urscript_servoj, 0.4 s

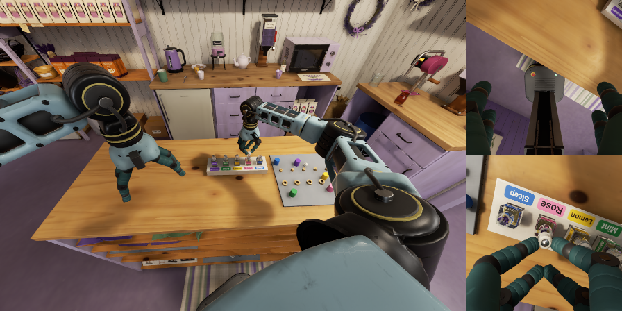R joints 62 57 -65 77 -104 88 118, 520 -384 116, 0 0 -100, 19 98 0, 10, tips 19 -12 130, 19 14 130, -19 5 131, -19 -7 131. L joints 104 18 -86 96 -76 97 -10, 409 8 313, 0 0 -100, 0 -100 0, 112, tips 19 66 131, 19 -66 131, -19 -66 131, -19 66 131. Torso joints 834. Head -33 47. Camera 112 -37 636, 57 -37 -73, -54 -84 0
servoj([1.0739, 0.9959, -1.1283, 1.3456, -1.8223, 1.5291, 2.0558]) # right
rq_move(232) # right
set_thumb([0.019, -0.012, 0.130]) # right
set_index([0.019, 0.014, 0.130]) # right
set_middle([-0.019, 0.005, 0.131]) # right
set_ring([-0.019, -0.007, 0.131]) # right
servoj([1.8117, 0.3117, -1.5017, 1.6788, -1.3265, 1.6905, -0.1812]) # left
rq_move(0) # left
set_thumb([0.019, 0.066, 0.131]) # left
set_index([0.019, -0.066, 0.131]) # left
set_middle([-0.019, -0.066, 0.131]) # left
set_ring([-0.019, 0.066, 0.131]) # left
set_torso([0.834])
set_head([-0.5748, 0.8213])

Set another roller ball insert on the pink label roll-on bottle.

servoj([1.0511, 0.9862, -1.1361, 1.3310, -1.8307, 1.4977, 2.0525]) # right
rq_move(255) # right
set_thumb([0.019, -0.008, 0.129]) # right
set_index([0.019, 0.009, 0.128]) # right
set_middle([-0.019, -0.003, 0.128]) # right
set_ring([-0.019, 0.001, 0.128]) # right
